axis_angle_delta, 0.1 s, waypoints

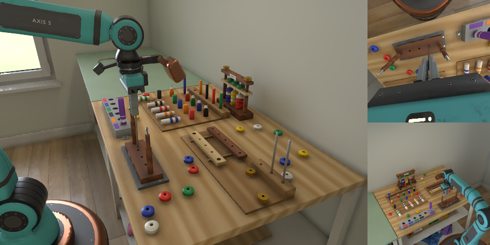R 423 -136 925, 0 0 -100, 19 98 0, 5. Base. Camera 134 -838 1258, 49 74 -45, 83 -56 -1

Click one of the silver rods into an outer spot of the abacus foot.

position: 0.0 0.0 -0.4; rotation: 0.55 -0.20 0.81 0.2; gripper: 0.0
base: 0.0 -0.1 0.0
